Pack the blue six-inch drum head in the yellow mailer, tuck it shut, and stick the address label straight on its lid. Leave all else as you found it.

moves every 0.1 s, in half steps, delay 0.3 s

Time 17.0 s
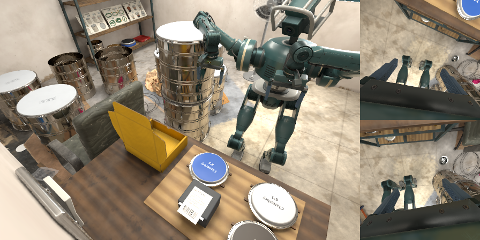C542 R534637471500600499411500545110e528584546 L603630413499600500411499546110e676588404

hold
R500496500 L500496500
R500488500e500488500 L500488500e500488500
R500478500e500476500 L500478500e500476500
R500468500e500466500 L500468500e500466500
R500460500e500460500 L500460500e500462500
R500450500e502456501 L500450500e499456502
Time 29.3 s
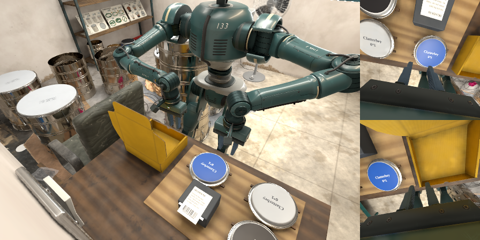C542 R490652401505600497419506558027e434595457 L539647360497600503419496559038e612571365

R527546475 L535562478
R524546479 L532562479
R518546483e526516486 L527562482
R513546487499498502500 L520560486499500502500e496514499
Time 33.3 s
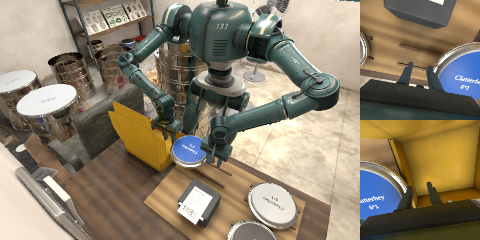C542 R480673401503600497419504558036e436604460 L526674367498600502418497558036e595583361

R437496538 L410496554e420508507
R438496538 L412496555
R439496536 L414496553
R441496537e477480556 L417496552
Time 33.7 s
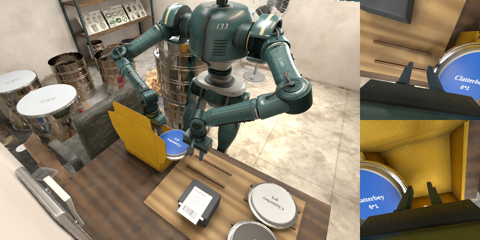C542 R463673411503600497419504558036e425602474 L509674378498600503418497558036e578586361

R444496536 L418496550
R447496531 L425496546
R471498516 L449496533
R497498501
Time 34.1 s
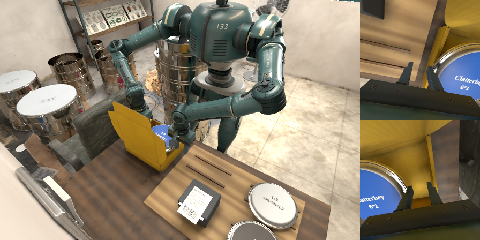C542 R448673421503600497419504558036e419598488 L493674387498600503418497558036e562588364

hold
hold
hold
R513534494 L489534509
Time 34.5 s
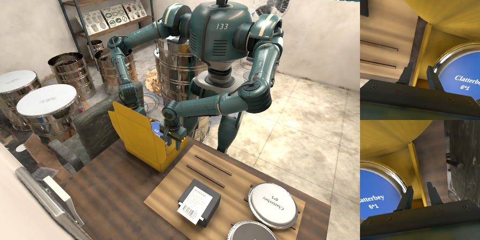C542 R441673425503600497419504558036e417596495 L486674391498600503419496558036e553590368

R513570494 L489570509
R513578494 L488578511
R511564493 L489562509
R513548494 L490546509
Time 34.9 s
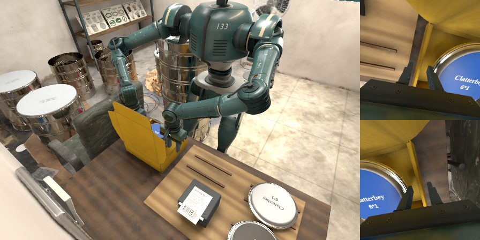C542 R441679425503600497419504558036e417598495 L486679391497600503418496558036e553591368

R510534495e508512490 L491534508
R502516501 L499518502
R492498506 L510500495
R491470508 L511470493
